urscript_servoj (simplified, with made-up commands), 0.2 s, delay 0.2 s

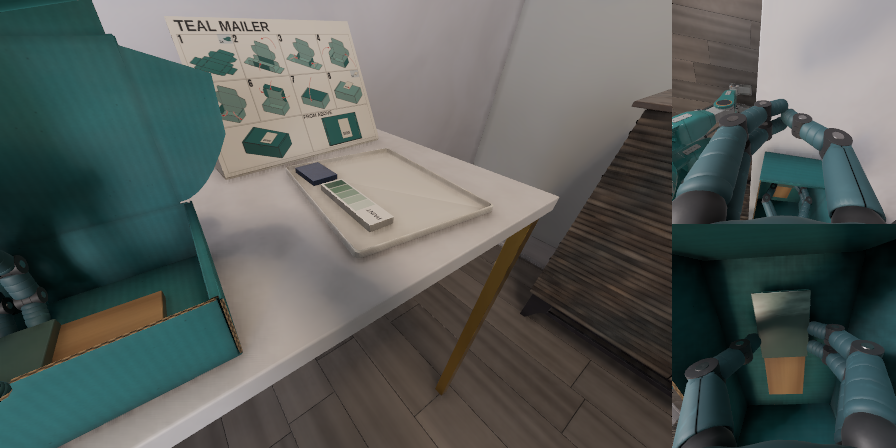R joints 92 11 -81 74 81 -80 83, 423 112 30, 0 0 -100, 100 -4 0, 50, tips 0 -34 145, 12 33 146, -12 33 146. L joints 65 98 -62 119 95 -76 -135, 367 390 124, 0 0 -100, 99 12 0, 0, tips 0 5 144, 12 -4 146, -12 -3 146. Torso joints 472. Base. Head -33 36. Camera 181 -48 239, 68 -45 -58, -55 -83 0
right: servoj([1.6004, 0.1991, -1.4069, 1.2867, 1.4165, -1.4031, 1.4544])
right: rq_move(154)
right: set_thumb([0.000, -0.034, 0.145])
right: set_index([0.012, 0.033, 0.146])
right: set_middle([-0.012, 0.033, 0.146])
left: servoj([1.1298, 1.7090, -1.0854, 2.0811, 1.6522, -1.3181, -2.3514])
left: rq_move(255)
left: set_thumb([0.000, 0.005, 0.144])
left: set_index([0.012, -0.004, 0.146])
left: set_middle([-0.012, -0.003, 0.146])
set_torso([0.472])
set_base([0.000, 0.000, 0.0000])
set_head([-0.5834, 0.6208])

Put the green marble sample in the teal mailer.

right: servoj([1.6622, 0.2345, -1.3855, 1.3370, 1.4745, -1.4395, 1.4752])
right: rq_move(140)
right: set_thumb([0.000, -0.038, 0.145])
right: set_index([0.012, 0.037, 0.146])
right: set_middle([-0.012, 0.037, 0.146])
left: servoj([1.1307, 1.7121, -1.0839, 2.0841, 1.6533, -1.3177, -2.3507])
left: set_index([0.012, -0.003, 0.146])
left: set_middle([-0.012, -0.002, 0.145])
